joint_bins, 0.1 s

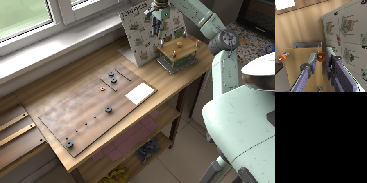R joints 36 114 -74 62 -74 114 -64, 799 -14 192, 0 1 -100, 99 12 0, 20. Torso joints 586. Base. Camera -40 484 864, 59 -27 -76, -41 -91 1

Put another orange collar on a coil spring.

132 131 125 120 128 129 115 30 128 128 128 128
